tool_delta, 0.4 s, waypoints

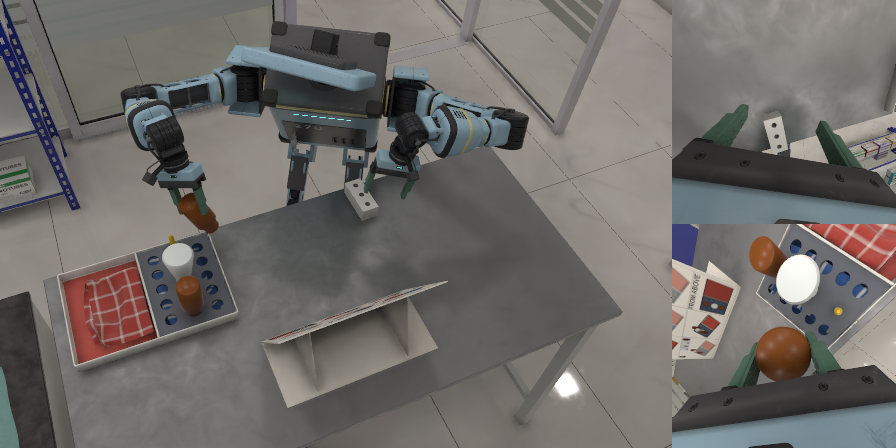R -315 1270 1034, 24 90 -36, -89 35 28, 59. L 184 1308 1145, -22 97 -11, -97 -23 -3, 95. Base. Camera 2361, 3 79 62, 100 -4 0

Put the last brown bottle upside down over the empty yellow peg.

R526549487478513476490 L481468500523506520500 B500500500
